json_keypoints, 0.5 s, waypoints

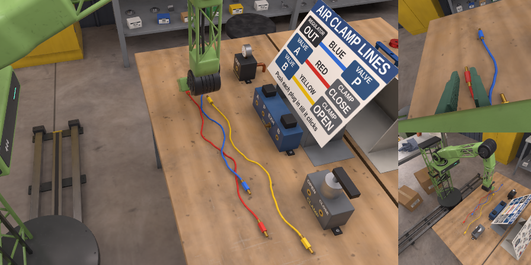R 726 300 48, -5 77 -64, 100 7 0, 24. Base. Camera 491 -721 886, 18 66 -73, 96 -26 0
{"arm": {"points": [732.2, 208.0, 124.6, 703.9, 298.7, 48.2, 747.4, 301.8, 48.2]}, "base": [0.0, 0.0, 0.000]}

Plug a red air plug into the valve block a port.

{"arm": {"points": [732.1, 212.9, 87.6, 704.2, 303.6, 11.0, 747.6, 306.7, 11.2]}}
